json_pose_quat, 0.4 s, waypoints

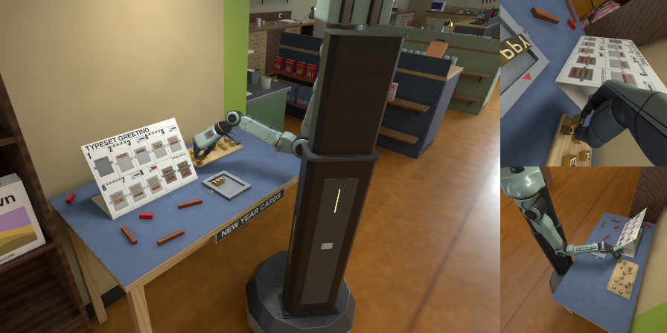R 300 512 70, 43 26 -87, -47 88 4, 9, tips 20 36 148, 21 75 150, 8 54 76, -13 51 67. Base. Camera -1082 460 835, 85 -12 -51, -11 -99 4
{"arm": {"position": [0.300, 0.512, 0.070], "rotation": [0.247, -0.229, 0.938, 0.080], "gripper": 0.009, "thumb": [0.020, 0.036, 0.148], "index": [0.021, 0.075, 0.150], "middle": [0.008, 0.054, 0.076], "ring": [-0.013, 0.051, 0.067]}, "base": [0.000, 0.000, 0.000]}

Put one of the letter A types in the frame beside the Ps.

{"arm": {"position": [0.254, 0.473, 0.070], "rotation": [0.258, -0.022, 0.966, 0.025], "gripper": 0.000, "thumb": [0.020, 0.049, 0.145], "index": [0.023, 0.062, 0.146], "middle": [0.008, 0.053, 0.077]}}
